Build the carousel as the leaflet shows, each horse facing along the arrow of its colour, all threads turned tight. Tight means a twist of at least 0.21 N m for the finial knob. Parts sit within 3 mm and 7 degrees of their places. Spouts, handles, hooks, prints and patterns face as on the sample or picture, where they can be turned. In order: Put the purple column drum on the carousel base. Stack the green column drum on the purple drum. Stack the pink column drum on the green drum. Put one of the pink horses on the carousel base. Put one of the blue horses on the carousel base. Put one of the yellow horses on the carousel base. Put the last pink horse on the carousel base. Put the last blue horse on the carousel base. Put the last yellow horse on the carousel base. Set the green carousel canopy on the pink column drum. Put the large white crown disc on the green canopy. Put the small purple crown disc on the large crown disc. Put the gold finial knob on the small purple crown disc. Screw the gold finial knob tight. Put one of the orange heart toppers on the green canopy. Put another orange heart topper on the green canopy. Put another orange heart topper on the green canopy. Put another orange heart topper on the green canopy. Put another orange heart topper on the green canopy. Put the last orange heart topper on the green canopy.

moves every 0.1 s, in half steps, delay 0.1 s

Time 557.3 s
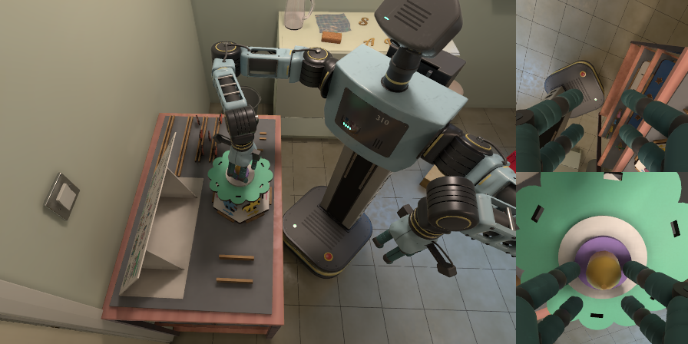C558 R490684365500600500533500594037t518473631i519526631m481526631r481474631e475640440 L576654296500600500406500466033t519525631i519475631m481475631r481525631e647627285

R497500525500346500500e504498524
R491500523500348500500
R487498521500348500500
R484498518500348500500
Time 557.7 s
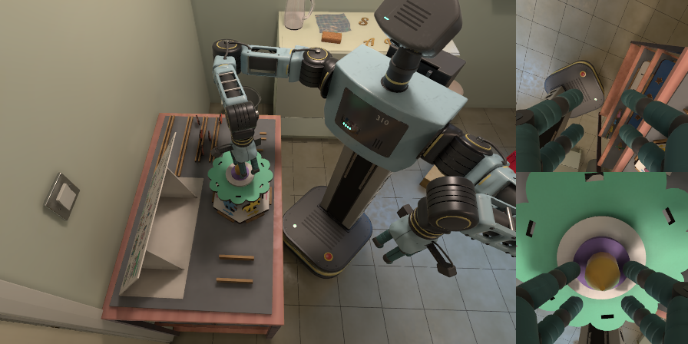C558 R489684369500600500451500587037t518473631i519526631m481526631r481474631e476640444 L576654296500600500406500466033t519525631i519475631m481475631r481525631e647627285

R483500514500346500500
R479500510500348500500
R479500504500348500500
R479498498500348500500e499500499
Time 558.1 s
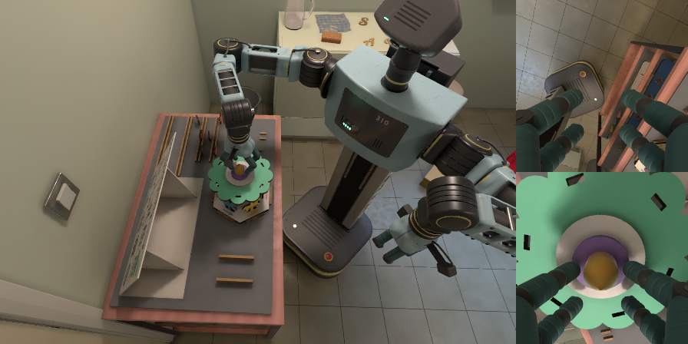C558 R486684371500600500402500521037t518473631i519526631m481526631r481474631e476641446 L576654296500600500406500466033t519525631i519475631m481475631r481525631e647627285

R480500494500346500500e497500491
R480500488499346501500e497498489
R483500486499350501500e497500486
R487498484499362501500
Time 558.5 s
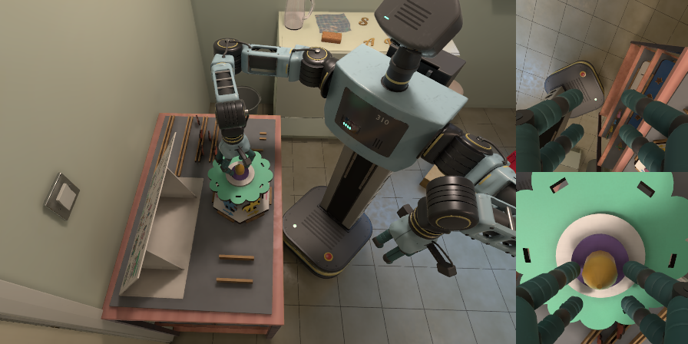C558 R483684371500600500420500440037t518473631i519526631m481526631r481474631e476641446 L576654296500600500406500466033t519525631i519475631m481475631r481525631e647627285

R493498487500382500500
R497498491500420500500
hold
hold
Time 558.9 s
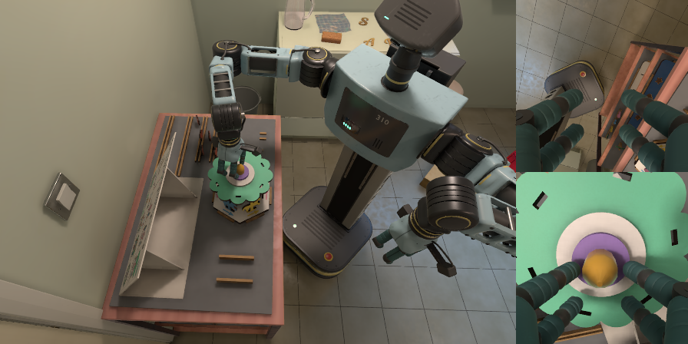C558 R481684368500600500476500403037t518473631i519526631m481526631r481474631e476642444 L576654296500600500406500466033t519525631i519475631m481475631r481525631e647627285

hold
R501500501500498500500
hold
hold
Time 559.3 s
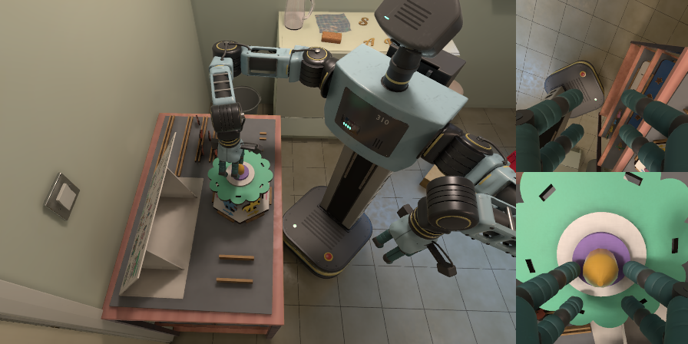C558 R481684368500600500483500401037t518473631i519526631m481526631r481474631e476642443 L576654296500600500406500466033t519525631i519475631m481475631r481525631e647627285

hold
R501500501t500512500i500488500m500488500r500511500
hold
Rt500511500r500511500
R501500501t500504497i500492497m500494497r500506497
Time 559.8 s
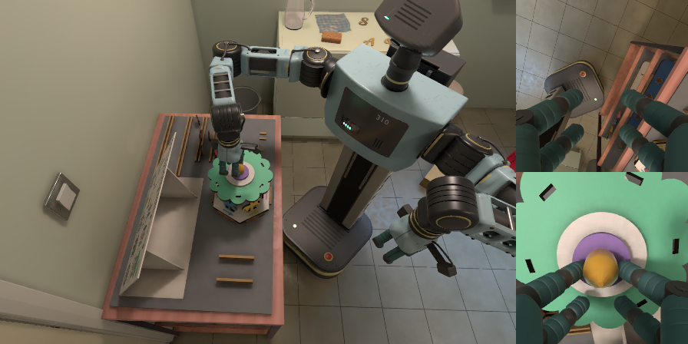C558 R481684368500600500483500401025t518479632i519520632m481517631r481482631e476642443 L576654296500600500406500466033t519525631i519475631m481475631r481525631e647627285

Rt500514493i500477489m500482491r500518491
R501500501500508500500t500521489i500467481m500473484r500527484
R504498507500542500500t500522489i500467481m500476485
R507498513500584500500t500523489i500468481m500483489
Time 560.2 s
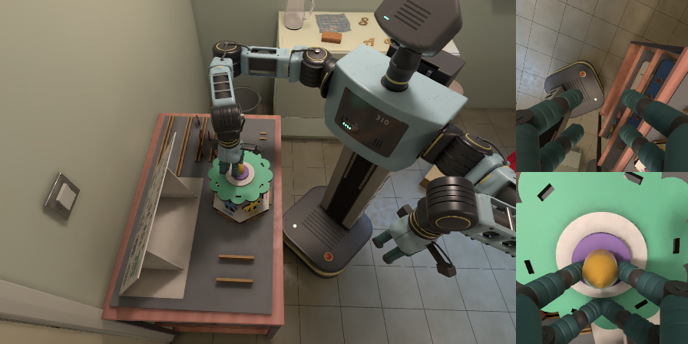C558 R481684368500600500481500402022t518480630i519518630m481505626r481494625e476642443 L576654296500600500406500466033t519525631i519475631m481475631r481525631e647627285

R511496517500616500500m500483489
R514496517500630500500
R518496516500636500500e501494513
R520496512500638500500i500468481e500494508
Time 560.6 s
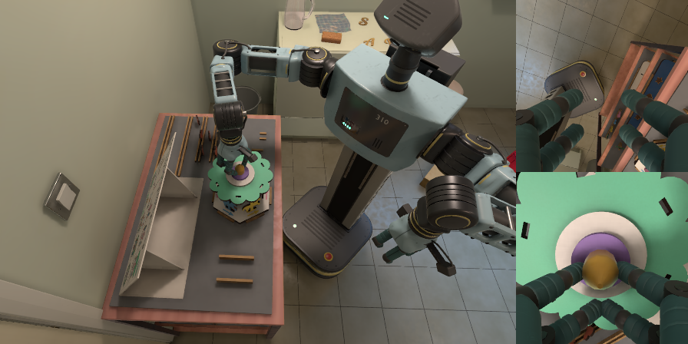C558 R482684370500600500428500431021t518480630i519518630m481505625r481494625e476642445 L576654296500600500406500466033t519525631i519475631m481475631r481525631e647627285

R523498509500638500500e500494506
R523498503500634500500e500498500
R520498500499612499500e500498497
R516498499499586499500e499498496
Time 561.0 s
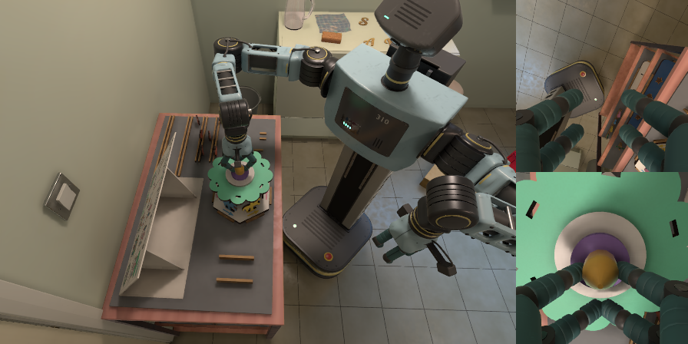C558 R485684372500600500400500499021t518480630i519518630m481505625r481494625e476641447 L576654296500600500406500466033t519525631i519475631m481475631r481525631e647627285

R511496497500568500500e501496496
R510496496500558500500
R510498496500554500500
R510498496500552500500
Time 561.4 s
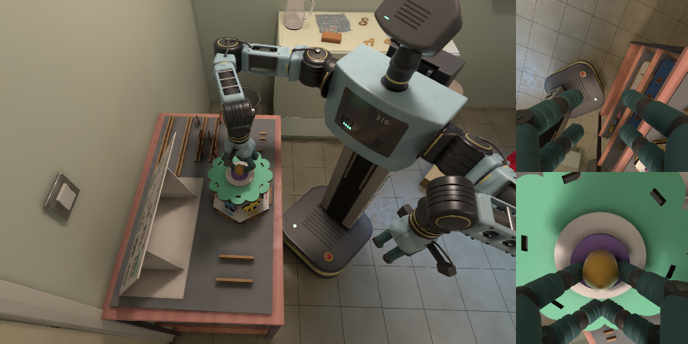C558 R487684371500600500407500537021t518481630i519518630m481505625r481494625e476641446 L576654296500600500406500466033t519525631i519475631m481475631r481525631e647627285

R509498494500552500500
R509498494500552500500
R507498493500554500500
R506498494500554500500
